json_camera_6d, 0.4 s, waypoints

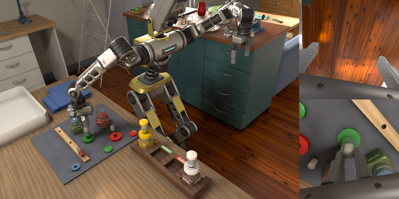R -325 129 1262, 8 83 56, -99 14 -7, 20. L 456 -212 1263, 8 83 56, 76 -41 51, 110. Base. Camera 894, -8 -83 -56
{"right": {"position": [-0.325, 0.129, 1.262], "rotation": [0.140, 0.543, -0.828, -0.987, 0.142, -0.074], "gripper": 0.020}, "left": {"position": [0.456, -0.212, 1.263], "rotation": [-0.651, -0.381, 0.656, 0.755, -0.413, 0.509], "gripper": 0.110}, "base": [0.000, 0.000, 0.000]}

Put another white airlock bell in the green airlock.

{"right": {"position": [-0.324, 0.135, 1.267], "rotation": [0.139, 0.543, -0.828, -0.987, 0.141, -0.074], "gripper": 0.014}, "left": {"position": [0.456, -0.213, 1.263], "rotation": [-0.651, -0.381, 0.657, 0.755, -0.413, 0.509], "gripper": 0.110}, "base": [0.000, 0.000, 0.000]}
